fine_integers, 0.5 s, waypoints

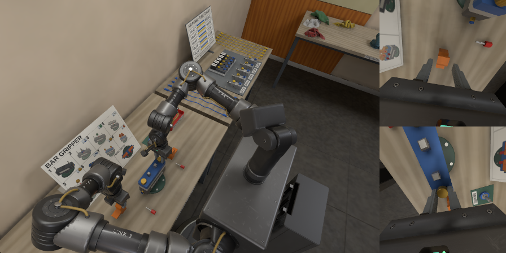R 450 -82 936, 0 0 -100, 100 -6 0, 25. L 486 182 899, 0 0 -100, -100 -3 0, 48. Base. Camera 103 384 1886, 27 -59 -76, -86 -50 9
44965,-8182,93578,-22859,-21516,-23,2472,48605,18241,89867,-22575,21844,-7,4792,0,0,0

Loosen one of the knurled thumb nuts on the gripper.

44987,-8176,93662,-6719,-30653,-10,1491,48603,18247,89862,-22572,21845,-7,4791,1,-2,2
